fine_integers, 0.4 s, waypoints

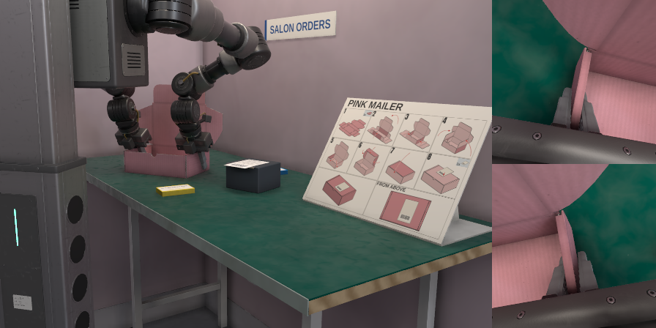R 503 -184 27, 46 -7 -88, -15 -99 0, 14. L 543 44 31, 50 -9 -86, -17 -99 0, 9. Base. Camera -1062 -716 338, 96 23 -18, 24 -97 0
50315,-18365,2677,30062,-2249,7429,1380,54254,4391,3082,29759,-2585,8197,947,0,0,0

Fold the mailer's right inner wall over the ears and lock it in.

50390,-18430,2926,29716,-2198,8423,1782,54391,4449,3020,29735,-2603,8459,795,14,0,0
